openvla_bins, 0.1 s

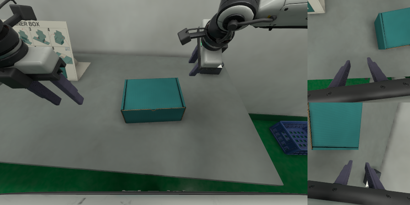R 155 -141 478, 0 14 99, 1 -99 14, 44. L -259 -8 361, 0 47 88, 100 -2 1, 58. Base. Head 0 52. Camera 484, 0 -62 -78

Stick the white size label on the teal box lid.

145 123 141 135 130 128 79 125 133 127 126 129 129 116 128 128 128 128 128
